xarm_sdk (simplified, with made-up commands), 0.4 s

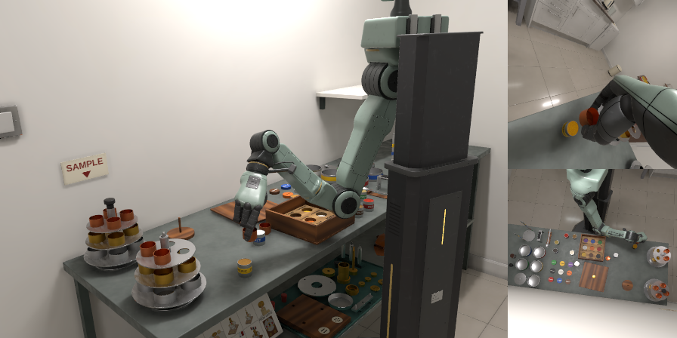R 59 502 143, 13 16 -98, -79 62 0, 21, tips 19 28 148, 20 83 150, 8 53 77, -13 50 69. Camera -950 967 657, 86 -42 -28, -44 -89 -4
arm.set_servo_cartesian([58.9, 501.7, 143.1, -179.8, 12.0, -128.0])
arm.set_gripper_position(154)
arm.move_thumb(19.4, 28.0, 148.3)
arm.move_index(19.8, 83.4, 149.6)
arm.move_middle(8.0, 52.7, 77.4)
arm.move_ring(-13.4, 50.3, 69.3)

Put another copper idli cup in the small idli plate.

arm.set_servo_cartesian([34.1, 591.5, 165.6, -179.8, 12.1, -112.8])
arm.set_gripper_position(46)
arm.move_thumb(20.3, 37.3, 146.7)
arm.move_index(20.7, 74.7, 147.9)
arm.move_middle(8.0, 53.1, 76.4)
arm.move_ring(-13.4, 51.0, 67.7)
